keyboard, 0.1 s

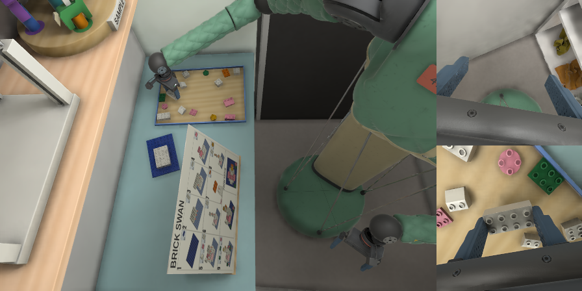R -331 987 734, 0 100 0, -78 0 63, 62. L 373 1059 0, -32 86 -39, -78 0 63, 110. Base. Camera 1049, -10 91 41, 99 11 0

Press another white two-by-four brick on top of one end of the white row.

R> a1 r3 s23 e2 x10
